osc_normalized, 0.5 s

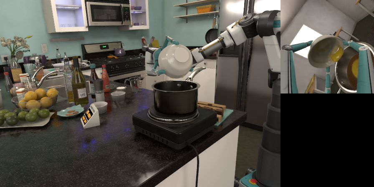R 678 -37 275, 28 96 1, 0 1 -100, 107, tips 0 -59 198, 50 31 199, -52 34 199. Base. Camera 1134 529 371, -45 -85 -28, -87 48 -5

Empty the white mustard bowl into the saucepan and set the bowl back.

[-0.001, -0.007, 0.007, 0.070, -0.022, -0.010, -0.05, 0.000, 0.000, 0.000, 0.000, 0.000, 0.000, 0.000, 0.000, 0.000, 0.000, 0.000, 0.000]
